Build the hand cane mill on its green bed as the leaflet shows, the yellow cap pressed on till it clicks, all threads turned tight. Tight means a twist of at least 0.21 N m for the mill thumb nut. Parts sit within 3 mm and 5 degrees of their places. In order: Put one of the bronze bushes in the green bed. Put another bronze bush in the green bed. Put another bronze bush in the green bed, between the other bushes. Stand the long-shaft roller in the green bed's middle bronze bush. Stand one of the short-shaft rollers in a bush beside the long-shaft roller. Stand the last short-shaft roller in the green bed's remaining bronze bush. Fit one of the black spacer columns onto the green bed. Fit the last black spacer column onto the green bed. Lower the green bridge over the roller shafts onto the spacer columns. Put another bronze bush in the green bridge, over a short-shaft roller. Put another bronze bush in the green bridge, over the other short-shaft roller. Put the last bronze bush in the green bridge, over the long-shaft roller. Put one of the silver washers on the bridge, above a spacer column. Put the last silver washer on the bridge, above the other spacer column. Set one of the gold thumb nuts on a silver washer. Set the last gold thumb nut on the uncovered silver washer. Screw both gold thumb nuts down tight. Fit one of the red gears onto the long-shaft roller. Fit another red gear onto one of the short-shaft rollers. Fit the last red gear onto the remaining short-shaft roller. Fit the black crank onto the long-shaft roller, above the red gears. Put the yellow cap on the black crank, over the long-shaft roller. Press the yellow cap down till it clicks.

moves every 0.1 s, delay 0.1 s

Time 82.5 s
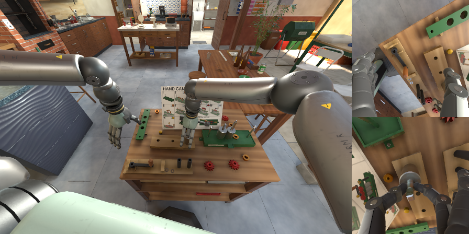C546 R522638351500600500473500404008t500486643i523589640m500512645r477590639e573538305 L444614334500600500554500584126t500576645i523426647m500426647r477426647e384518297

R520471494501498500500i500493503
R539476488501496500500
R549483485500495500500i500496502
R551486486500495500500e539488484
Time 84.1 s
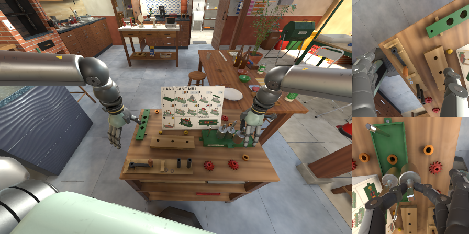C546 R596624345500600499500499400008t500486643i523579645m500512645r477587641e618526280 L444614334500600500554500584126t500576645i523426647m500426647r477426647e383519297

R510503507e494504507
R502497501e496500504
Ri500499500m500450456e498499502
hold
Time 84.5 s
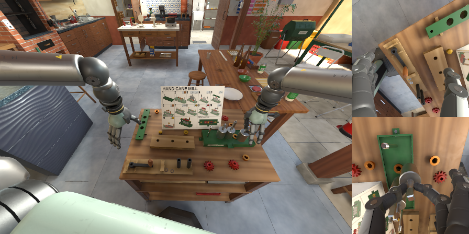C546 R600626348501600499502499400008t500486643i523579645m500512645r477587641e617527280 L444614334500600500554500584126t500576645i523426647m500426647r477426647e384518297

R500496500500500500500
R500497512499499501500
R499496523498498502500
R498496523
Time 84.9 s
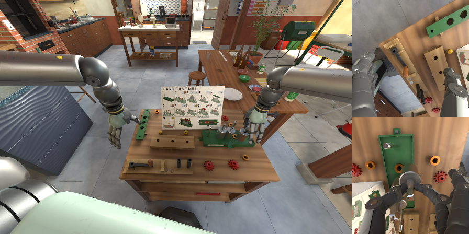C546 R600626352500600498503498400008t500486643i523578645m500512645r477587641e613528286 L444614334500600500554500584126t500576645i523426647m500426647r477426647e383519298

R499497516500499501500
R500500507
R500504502
R500507499
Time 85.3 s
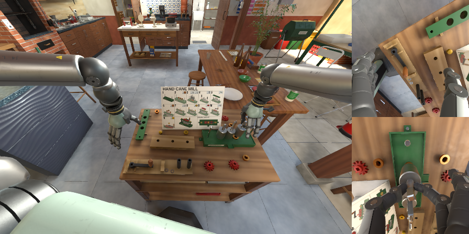C546 R600627358498600497505497400008t500486643i523578645m500512645r477587641e609531289 L444614334500600500554500584126t500576645i523426647m500426647r477426647e384519297

R500509499
R500509499
R500508499e498514505
R499503498e498513505
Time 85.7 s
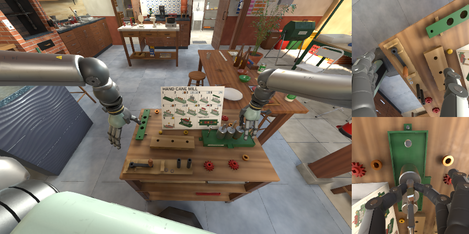C546 R600632359498600497505497400008t500486643i523578645m500512645r477587641e609533290 L444614334500600500554500584126t500576645i523426647m500426647r477426647e384519297

Re498505503
R500495498
hold
hold
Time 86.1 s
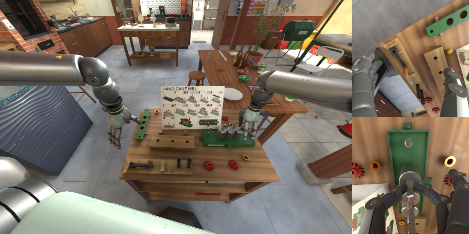C546 R600634359498600497505497400008t500486643i523578645m500512645r477587641e609536290 L444614334500600500554500584126t500576645i523426647m500426647r477426647e384518297

hold
hold
R499495498
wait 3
R499499498t500520490m500469482
Rt500500501m500499500
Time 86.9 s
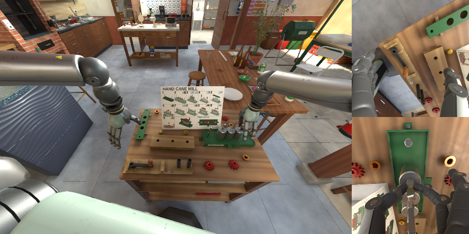C546 R600634359498600497505497400008t500486643i523578645m500512645r477587641e610536290 L444614334500600500554500584126t500576645i523426647m500426647r477426647e384518297

Rt500499500m500500501
Rm500500499
Rt500500499m500500499
Rt500500499
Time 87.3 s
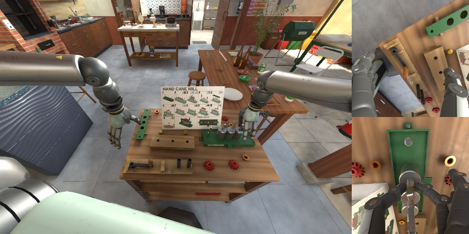C546 R599634359498600497505498400013t500483644i523578645m500514646r477587641e610536290 L444614334500600500554500584126t500576645i523426647m500426647r477426647e384519297

Rt500498499m500503500
hold
Rm500502500
hold
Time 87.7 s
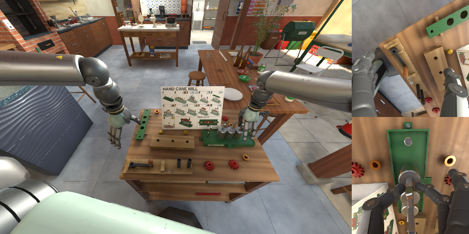C546 R599634359498600497505497400018t500481643i523578645m500517646r477587641e610536290 L444614334500600500554500584126t500576645i523426647m500426647r477426647e384519297

R501490499
R501473499
R497460492501500500500t500496500i500508496m500505500r500505497
R491457481503500499500t500494501i500514492m500507500r500508494
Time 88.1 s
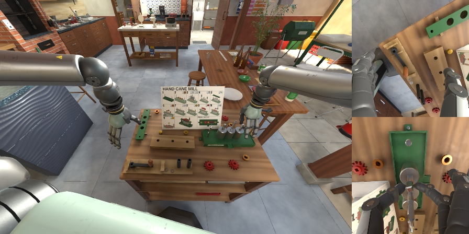C546 R599624358498600498505498400019t500480643i523579644m500518646r477588641e611531288 L444614334500600500554500584126t500576645i523426647m500426647r477426647e384518297

R482465471503500498500i500514492r500511492e516475478
R470479466t500496501i500513492r500510492e512483482
R461493465i500510493m500502501r500508493e508493489
R456504468t500498501i500509494e503500497
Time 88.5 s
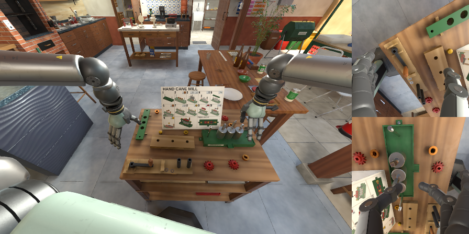C546 R589614347500600501505501400030t500476644i523594636m500524646r477599633e617523281 L444614334500600500554500584126t500576645i523426647m500426647r477426647e384518298

R453510471499500501500i500506495r500504496e497503504
R451513473i500504497r500504496
R451513475i500502498
R451512478i500501499
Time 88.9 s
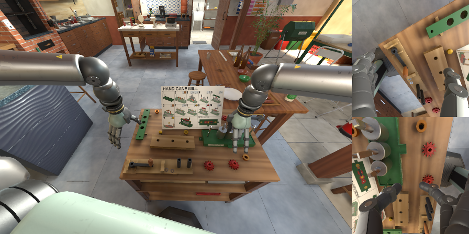C546 R569619334500600501505501400033t500474645i523602630m500525647r477598633e616524281 L444614334500600500554500584126t500576645i523426647m500426647r477426647e384518298

R450513479
R449513479r500504496
R449513480e471506522
R449513482e468505522
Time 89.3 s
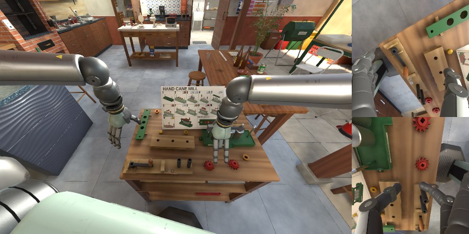C546 R544626325500600501505501400033t500474645i523600632m500525647r477598633e604527291 L444614334500600500554500584126t500576645i523426647m500426647r477426647e384518298

R448513482
R448513482r500504496
R449513483500499501500
R449513484
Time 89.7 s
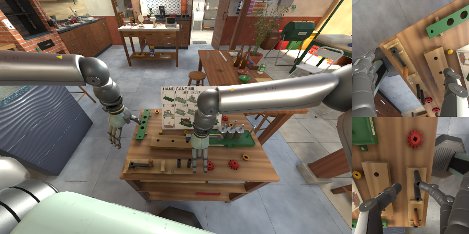C546 R522632318500600501505501400033t500474645i523599632m500525647r477597634e587532301 L444614334500600500554500584126t500576645i523426647m500426647r477426647e384518298

R457514487
R470515490r500504496
R484512494
R495506497
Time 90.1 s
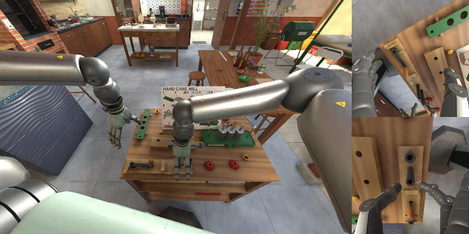C546 R508638314500600501506501400033t500474645i523599632m500525647r477597634e576536305 L444614334500600500554500584126t500576645i523426647m500426647r477426647e385518298

hold
Rr500504497
hold
hold
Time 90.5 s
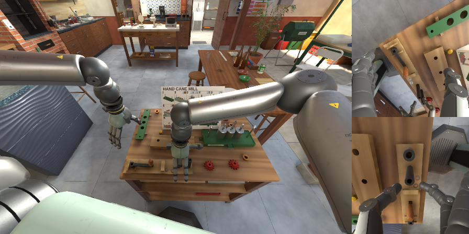C546 R507639314500600501506501400033t500474645i523599632m500525647r477598633e574538305 L444614334500600500554500584126t500576645i523426647m500426647r477426647e384518298

Rr500504496
R501500499
R502500499r500504497
Rr500502498
Rr500503497
